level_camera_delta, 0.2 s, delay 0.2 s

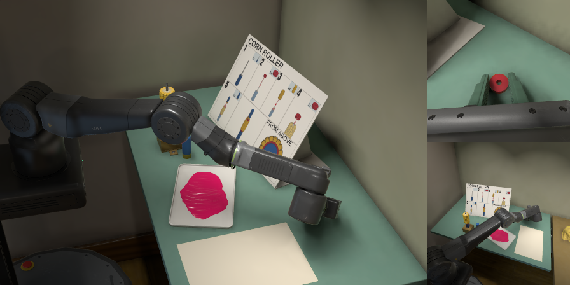R 293 1107 1250, 34 59 73, 91 0 -42, 31. Base. Camera 1125, 0 59 81, 100 0 0

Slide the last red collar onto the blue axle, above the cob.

R493466505496495498496 B500500500
